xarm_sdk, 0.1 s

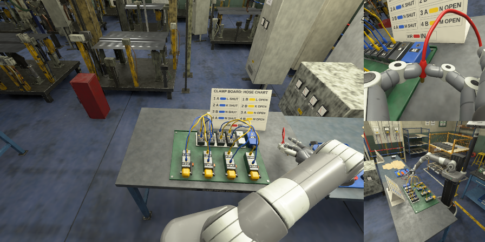R 446 -569 127, 91 30 -28, 18 -91 -38, 4, tips 0 -17 157, 30 98 175, 0 11 159, -30 105 172. Base. Head -13 45. Camera 20 137 905, 69 -16 -71, -22 -97 0
arm.set_servo_cartesian([445.9, -569.0, 127.3, -126.2, -62.0, -39.0])
arm.set_gripper_position(24)
arm.move_thumb(0.0, -16.7, 156.7)
arm.move_index(30.3, 98.4, 175.1)
arm.move_middle(0.0, 10.8, 159.5)
arm.move_ring(-30.3, 105.3, 172.0)
base.move(0.0, 0.0, 0.0)
head.move(-12.9, 45.2)

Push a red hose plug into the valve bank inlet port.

arm.set_servo_cartesian([490.5, -546.8, 114.1, -116.3, -67.0, -49.9])
arm.set_gripper_position(0)
arm.move_thumb(0.0, 0.1, 145.6)
arm.move_index(30.3, 98.1, 175.3)
arm.move_middle(0.0, -17.1, 139.7)
arm.move_ring(-30.3, 108.1, 170.1)
